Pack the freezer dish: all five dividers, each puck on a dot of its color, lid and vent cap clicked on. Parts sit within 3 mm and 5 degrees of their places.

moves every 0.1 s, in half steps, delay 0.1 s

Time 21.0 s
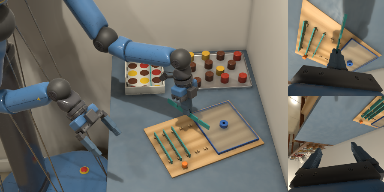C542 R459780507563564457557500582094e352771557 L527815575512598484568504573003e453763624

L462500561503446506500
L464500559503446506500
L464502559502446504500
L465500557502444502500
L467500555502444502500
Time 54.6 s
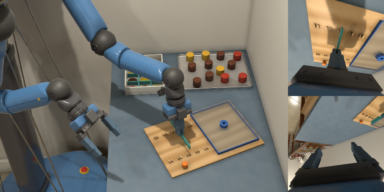C542 R460780506563564457557500582094e352771557 L519819556510597479591500542003e451761617

L470482604508474503500
L467498611508470503500
L467500611510468503500
L468500609510466501500
L470500608510464501500
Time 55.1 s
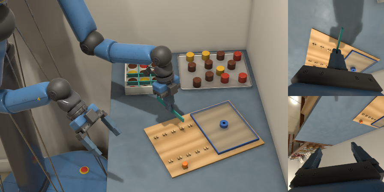C542 R459780507563564457557500583094e352771557 L511815584512599488577498564003e439771631

L470502608510462501500
L470502608510462499500
L468500607510462497500
L468500605508462497500
L470500606509464495500
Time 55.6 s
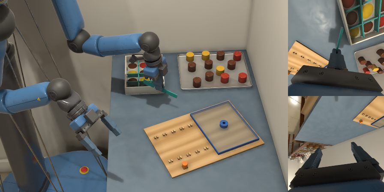C542 R459780507563564457557500583094e352771557 L502815613516599501550491586003e424776643

L470500608509464495500
L468500607509464495500
L468500607509466493500
L468500609507470493500
L467502611507474493500
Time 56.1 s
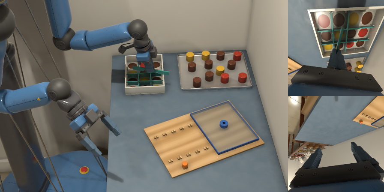C542 R459780507563564457557500583094e352771557 L494814642519597513519483597003e409778651

L470510604507476495500
L476520588505478494500
L485526557502486496500
L492528525502494498500
L499518508
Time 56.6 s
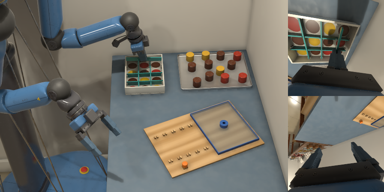C542 R459780507563564457557500582094e352771557 L488819664520596520501480598003e397777650

hold
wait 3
L500502500
L498508500
L498510500
L502510498500500498500
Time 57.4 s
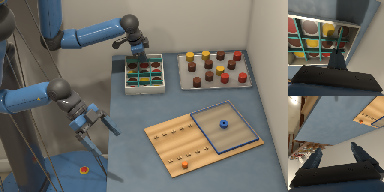C542 R459780507563564457557500582094e352771557 L487821664521596520500479598003e396777650

L504510498
L502510500500500496500
L500510500501500494500
L500510500
L500512500500500498500
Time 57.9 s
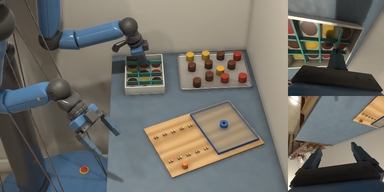C542 R459780507563564457557500582094e352771557 L488824664523595520500479598003e394776650

L500512502
L500508502
L498506498
L498504496
L498504496
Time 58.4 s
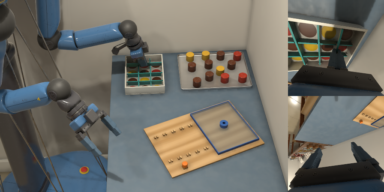C542 R459780507563564457557500582094e352771557 L488827664525595521499479598003e394776650

L500504496
L500504498492500499500
L500506500482500498500
L500506502476500500500
L502506502476500500500
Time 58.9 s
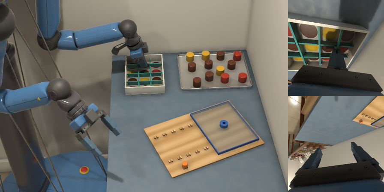C542 R459780507563564457557500582094e352771557 L487828664525596514500485599003e393776649

L502506502480500500500
L500508502488500501500
L500510502
L500508502
hold
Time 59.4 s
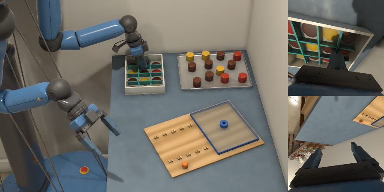C542 R459780507563564457557500582094e352771557 L488830664524597500500500600003e395776647

hold
L500502500500500500511
hold
hold
hold
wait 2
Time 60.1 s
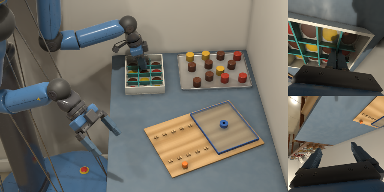C542 R459780507563564457557500582094e352771557 L488831664524597500500500600014e395776647

hold
hold
L500478500
L504456500500498500500
L526440498500496502500
L554436499500494502500
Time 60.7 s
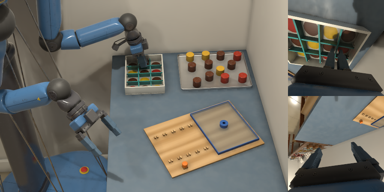C542 R459780507563564457557500582094e352771557 L488826664525597500499500600014e396777647

L585456498500492502500
L605484498500490504531
L613498498500488504500
L613500497500486504500
L613498497498486504500
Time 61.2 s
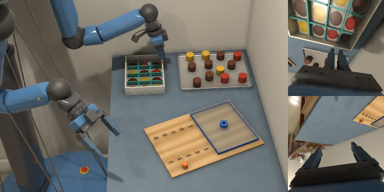C542 R459780507563564457557500582094e352771557 L511817664522598502491500600014e421777652

L613498497498486502500
L613500498500486502500
L611500498500488502500
L603506498500490502500
L587514498500492500500
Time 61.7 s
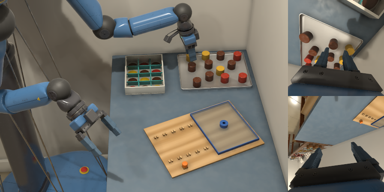C542 R459780507563564457557500582094e352771557 L542817663518598504478500597045e453767654

L554522499
L524522500500498500500
L506514501
L500504500
L498502500500500498500
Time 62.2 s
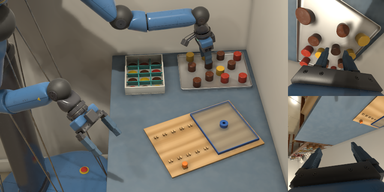C542 R460780507563564457557500582094e352771557 L556822663516599505474500596045e467758654

hold
hold
L504512502
L506526503500500500497
L504528502
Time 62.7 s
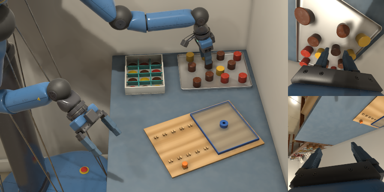C542 R459780507563564457557500582094e352771557 L556823663517598505474500596045e466758654

L502522502
L500510500500500500497
L498502500
L498500500500500500497
L500500500
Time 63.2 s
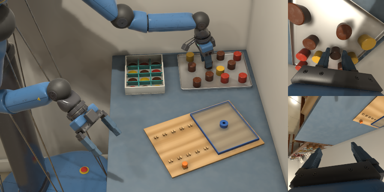C542 R460780507563564457557500582094e352771557 L556828663517598505474500596039e468757654

L500498500500500500497
hold
L500500500
hold
L500496500
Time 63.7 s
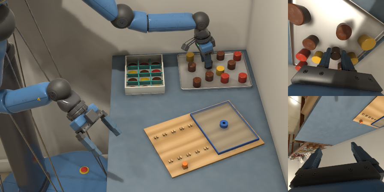C542 R459780507563564457557500582094e352771557 L556828663517598505474500596034e468757654

L500476500
L496454500
L474432502500492500500
L447424505500484500500
L415450510500478500500
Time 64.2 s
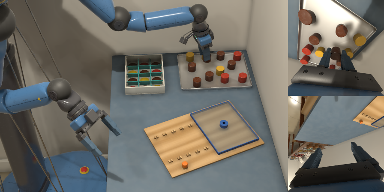C542 R460780507563564457557500582094e352771557 L553817663517598505470500595034e464759654

L392480512500472502500
L382498513500468502500
L382500513500466502500
L382502513500466502500
L382504513500468500500
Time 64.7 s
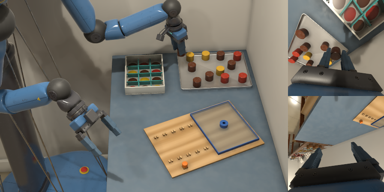C542 R459780507563564457557500582094e352771557 L523812666515598509445500583034e440772653

L388510512500472500500
L401516511502478502500
L435524508502486502500
L470526503500492500500
L490518501
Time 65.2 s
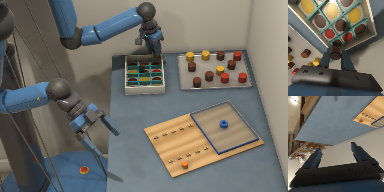C542 R459780507563564457557500582094e352771557 L499816669513598513429500571034e416777651

hold
hold
hold
hold
L500510500
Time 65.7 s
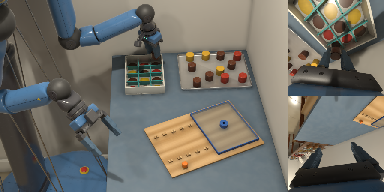C542 R459780507563564457557500582094e352771557 L499817669512598513429500570034e414778651

L500524500
L500536500
L498542500
L498534500
L500522500500500500505
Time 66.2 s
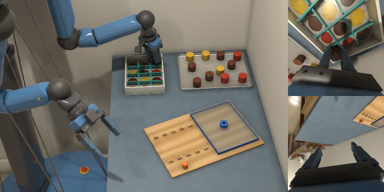C542 R459780507563564457557500582094e352771557 L499826669512598513429500570034e413778651

L500510500
hold
hold
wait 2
L502476500
L510456501500502500500
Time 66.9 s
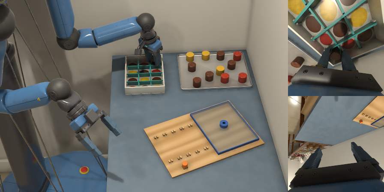C542 R459780507563564457557500582094e352771557 L499828669512598513429500570039e413778651

L543452508500516502500
L577458513500530502506
L597474517498538502500
L601492517498542502500
L601500517500544500500
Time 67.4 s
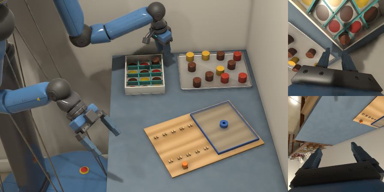C542 R459780507563564457557500582094e352771557 L513817672513599509444500583039e428776653

L599500517500546498500
L599498517500546498500
L601498517500542498500
L597506517500536498500
L587514516500532498500
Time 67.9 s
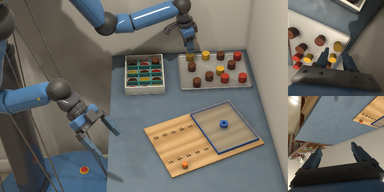C542 R459780507563564457557500582094e352771557 L541817676516599503483500598045e454766659

L557522511500520498500
L528522505500510498500
L508514501
hold
hold
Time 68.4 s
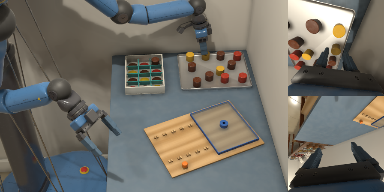C542 R460780507563564457557500582094e352771557 L555822679517599500500500600045e467757662

hold
L500502500
hold
hold
hold
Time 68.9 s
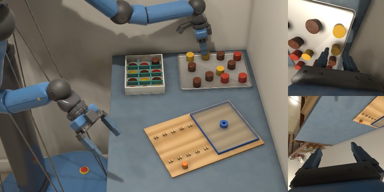C542 R460780507563564457557500582094e352771557 L554822679517599500499500600045e467757662

L502512500
L504524502500500498497
L504526502
L500522502
L500512500500500500497
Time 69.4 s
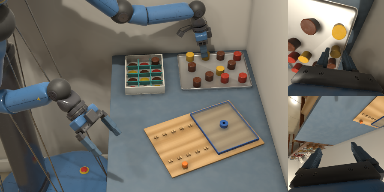C542 R459780507563564457557500582094e352771557 L555827679518598500499500600042e467756663

hold
L500498500500500500497
hold
L500500500500500500497
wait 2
L500480500
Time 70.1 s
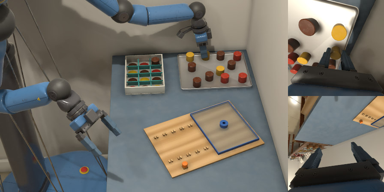C542 R459780507563564457557500582094e352771557 L555828679518598500499500600035e468756663

L496458498500502500500
L487434489500508500500
L472422477500514502500
L448442457500520502500
L427474439500526502500
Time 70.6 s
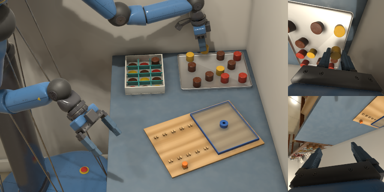C542 R460780507563564457557500582094e352771557 L552815677517598499505500600035e464759661

L418494432500532502500
L418500432500534502500
L420502434500536500500
L420502434500538500500
L420500434500536502500
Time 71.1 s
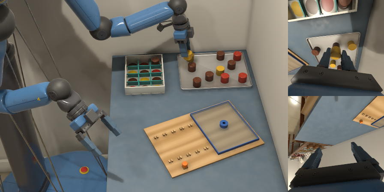C542 R459780507563564457557500582094e352771557 L531811660516599495534499594035e444771654

L420500432498534502500
L418502432498534500500
L418504432498532500500
L424510437498526500500
L435518448498522500500
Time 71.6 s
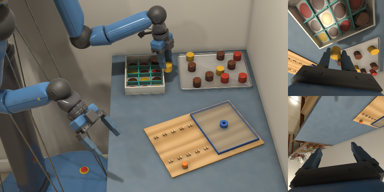C542 R459780507563564457557500582094e352771557 L509812641514599489562500579035e424777650

L459522468500514500500
L483522484500506500500
L496516496
L500506500
hold
